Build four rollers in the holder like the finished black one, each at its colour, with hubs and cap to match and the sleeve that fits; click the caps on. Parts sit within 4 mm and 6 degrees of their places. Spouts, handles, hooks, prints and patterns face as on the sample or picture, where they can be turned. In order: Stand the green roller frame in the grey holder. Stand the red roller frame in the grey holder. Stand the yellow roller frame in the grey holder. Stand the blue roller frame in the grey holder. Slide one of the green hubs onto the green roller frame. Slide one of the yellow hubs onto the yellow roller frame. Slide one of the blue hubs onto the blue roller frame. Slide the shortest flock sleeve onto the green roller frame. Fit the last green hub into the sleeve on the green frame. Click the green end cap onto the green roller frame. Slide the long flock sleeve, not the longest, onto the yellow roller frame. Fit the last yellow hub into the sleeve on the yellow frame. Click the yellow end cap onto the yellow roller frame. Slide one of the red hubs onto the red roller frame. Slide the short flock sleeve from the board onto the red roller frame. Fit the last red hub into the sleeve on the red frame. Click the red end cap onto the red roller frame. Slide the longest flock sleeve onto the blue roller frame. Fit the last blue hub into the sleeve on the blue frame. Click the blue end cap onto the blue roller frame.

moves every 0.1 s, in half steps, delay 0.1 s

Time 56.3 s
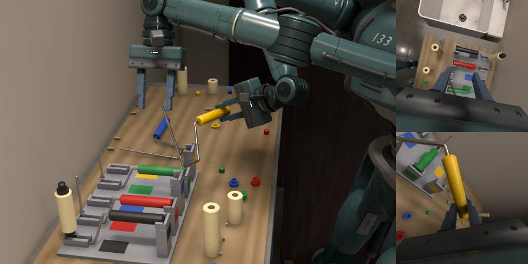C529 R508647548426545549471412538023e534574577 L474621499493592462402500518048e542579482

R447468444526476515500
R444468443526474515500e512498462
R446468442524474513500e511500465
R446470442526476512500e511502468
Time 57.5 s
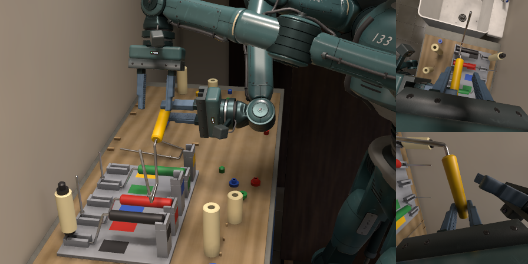C529 R475627514402500518495403476023e538578560 L474621499493592462402500518048e542579482

R500500500
hold
hold
hold
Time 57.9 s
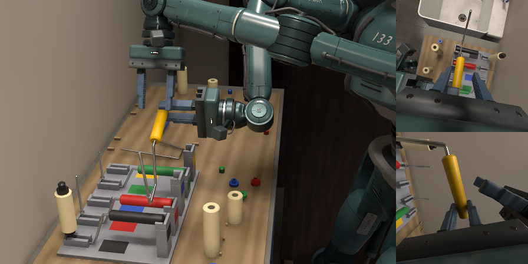C529 R475627514401500517496404474023e537579560 L474621499493592462402500518048e542579482

L501514490500498500500
L501530483
L503546477502496499500
L504552479503496498500
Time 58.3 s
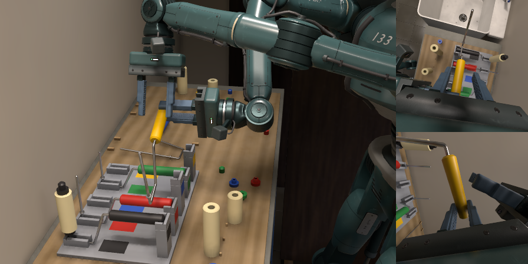C529 R475627514401500517496403474023e537579560 L474625497493592462401500517048e541579479

L504546488
L503534498
L502518503
hold
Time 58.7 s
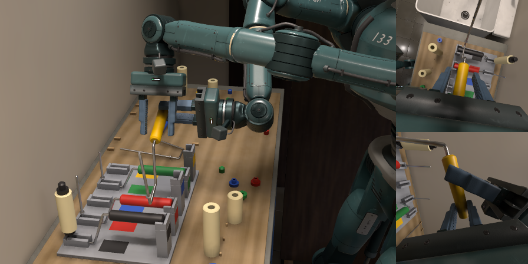C529 R475627514401500517496403474023e537579560 L475634495495593463401501515048e540583473

hold
L500500500500500500460
L500500500500500500460
L500500500500500500460
L500500500500500500462
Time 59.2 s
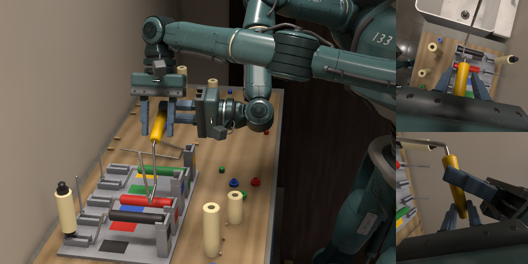C529 R475627514401500517496403474023e537579560 L475634495495593463401500515038e540583473

hold
hold
R500500500500500500525
hold
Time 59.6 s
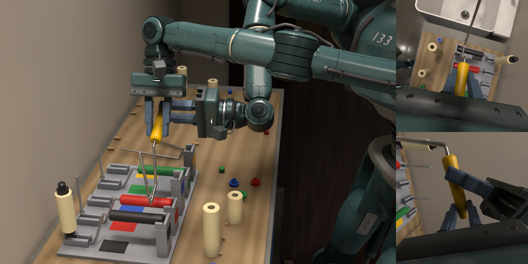C529 R475627514401500517496403474023e537579560 L475634495495593463401500515023e540583473

hold
L500498500
hold
hold
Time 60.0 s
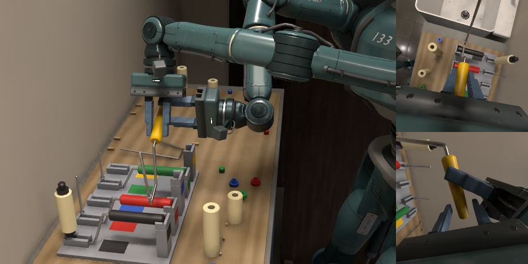C529 R475627514401500517496403474048e537579560 L475635495495593463401501515023e540583474

R504500500
R520500497
R538498493
R549498496498500501500
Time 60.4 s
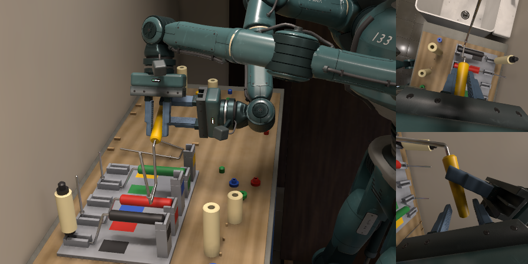C529 R476627514401500517496403474048e537578560 L475634495495593463401501515023e540583474

R550500505497502499500
R532502530492502498500
R509504558486502497500 L501500502
R493512584482504490500 L502502508500506500500
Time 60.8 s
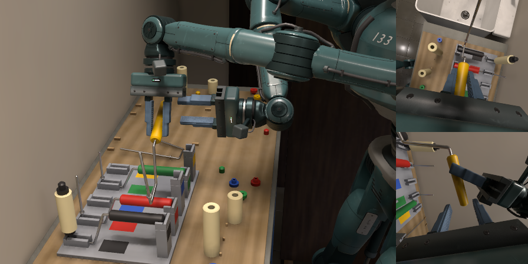C529 R486627515402501518495403477048e538577561 L475634495495593463401500515023e540583474

R485524598482506483500 L505504516498514501500
R482536598486506473500 L510504524497524502500
R482546593489504467500 L515506533498532504500
R483550590490504464500 L516508537498536504500
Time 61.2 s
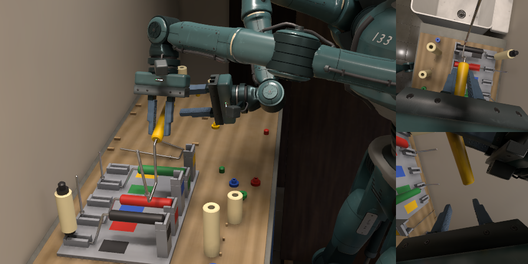C529 R483632535403515520482402490048e534574579 L476635498490592463403500525023e540582472

R483552588490504464500 L515510540498538504500
R483550588490504464500 L513510541498538504500
R483550588490504464500 L512510542498536504500
R484550589490504464500e520528610 L507510542497536502500
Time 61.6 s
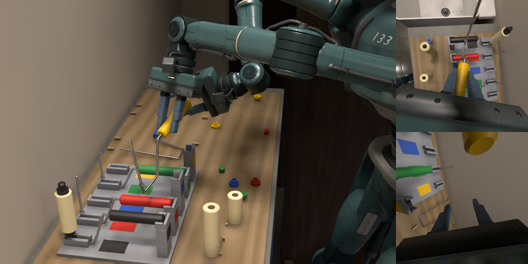C529 R480643554411542520457410498048e534574601 L479637506477591465414497551023e541580469

R485548587490504464500e524546612 L504508545497536502500
R486548588490504464500e531552608 L500508547498538504500
R486548588491504466500e534544590 L497508549498538504500
R486548588491504466500e535544577 L493510549498538504500
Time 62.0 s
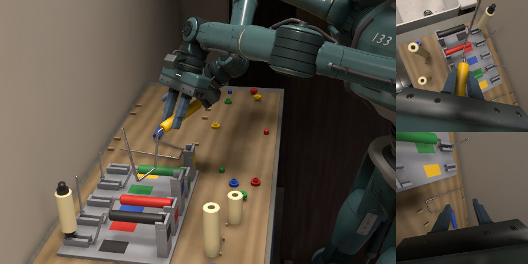C529 R477654573427566518434425507048e540582624 L480639516466589471431497573023e541580471

R485548587490504464500e531540558 L486510551498536504500
R486548588491504463500 L481510554498536504500
R488546587490502464500 L478510556498536504500
R488544584490502464500 L473508556498538504500
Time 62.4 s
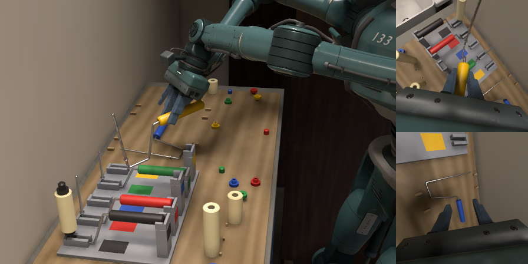C529 R474665592448584514417446514048e546590637 L477641527456588480454497589023e540582475

R489546586490504464500 L470508558499538505500
R489546586490504464500 L468510559499538505500
R489546586490502464500 L469514557498536504500
R488544584492502465500 L473526552498536504500
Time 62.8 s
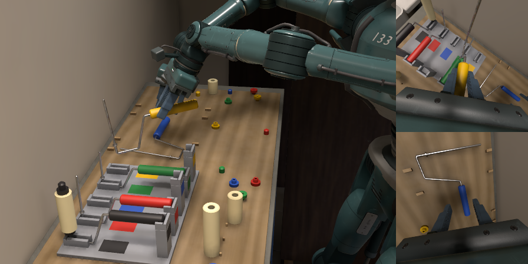C529 R472675611472596507406471520048e548595640 L471644540450586492481498598023e540586482

R490542579494502466500 L479542543498534504500
R491532562493502474500 L486556527498530504500
R494520544494502483500 L492564517498526504500
R498508524498502492500 L496560509499520503500
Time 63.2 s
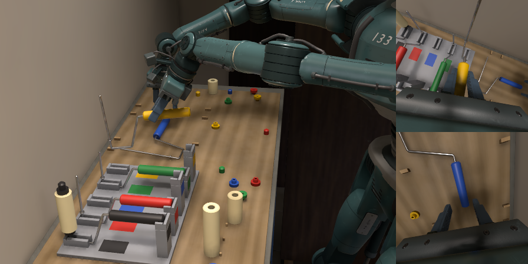C529 R469683627496600501403496523048e542604634 L466652549447585503506500600023e539593487

L500548504501514502500
R498500501 L500526500
L502508499500502500500
hold
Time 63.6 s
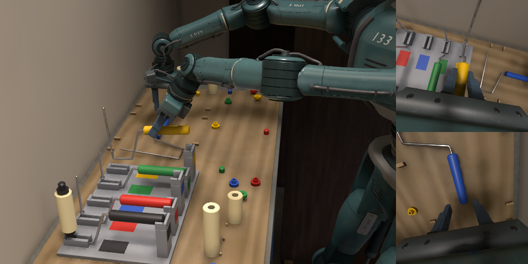C529 R469684630500600499403500524048e541607631 L466662550446584509517500599023e539599486

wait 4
L500498500
hold
hold
hold
L499512503502500499500
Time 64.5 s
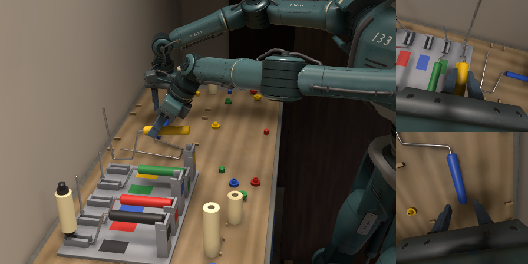C529 R469684630499600500403500524048e541607631 L466662550446584509517501599023e539599486

L499522503504500500500
L499524503
L500520500502500499500
L501520502
